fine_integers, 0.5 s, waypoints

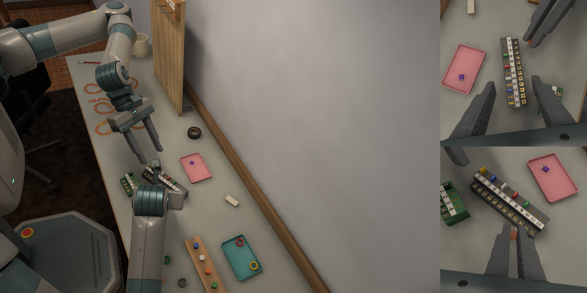R 489 -104 66, 22 53 -82, 92 -39 0, 11. L 469 14 130, 28 -41 -87, -82 -57 0, 58. Camera 397 -590 862, 30 59 -75, 94 -33 12
48910,-10379,6566,-22581,-15041,-7163,1095,46946,1393,13014,25021,-13097,6597,5775

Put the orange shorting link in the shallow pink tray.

58371,-3714,7319,-22746,-14831,-7175,0,46961,1413,13003,25017,-13093,6594,5775
